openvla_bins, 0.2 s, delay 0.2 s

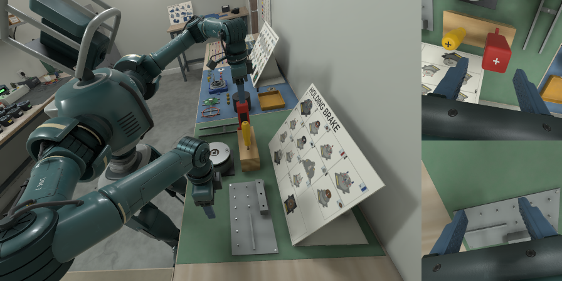R 2 178 597, 20 73 65, 3 -67 74, 70. L 109 -163 735, 20 74 64, 2 -66 75, 62. Base. Camera 637, -20 -74 -64

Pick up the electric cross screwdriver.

128 128 128 128 128 128 163 128 132 135 128 128 128 145 128 128 128
